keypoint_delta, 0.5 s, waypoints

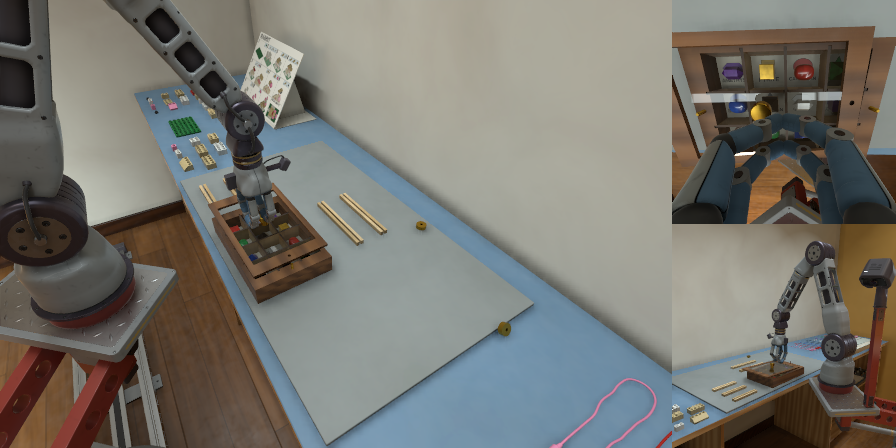R -180 529 665, 0 100 1, 54 1 -84, 0, tips 19 -6 142, 18 4 142, -18 4 146, -18 -6 145. Base. Camera 1402, 0 63 77, 100 0 0

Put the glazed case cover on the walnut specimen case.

R500502497496500503501500496t500494505i500507505m500508501r500494501 B500500500
